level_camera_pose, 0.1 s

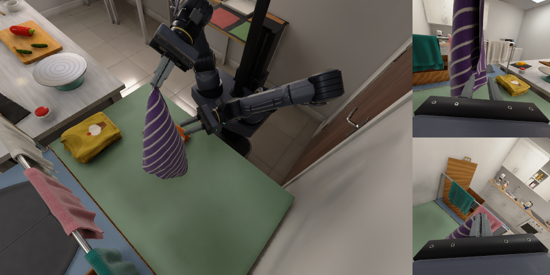R -95 344 358, -40 34 -85, -80 -58 14, 2. L -38 635 419, -91 11 -41, -41 0 91, 29. Base. Camera 1747, 6 86 51, 100 -7 0
R476586340460534415420442514002 L491659355409511459459500591029 B500500500

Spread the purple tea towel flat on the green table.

R476586340460534415420442514000
